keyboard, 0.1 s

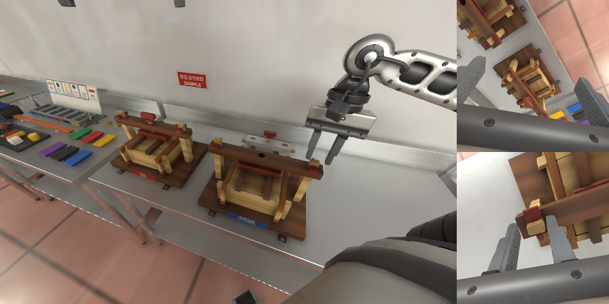R 221 265 280, -7 99 -15, -89 1 45, 33. L -119 -15 260, 0 100 0, -91 0 -43, 110. Base. Head -25 42. Camera 489, 0 67 74, 100 0 0

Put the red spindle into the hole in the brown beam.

R> d6 f4 w20 e5 l1
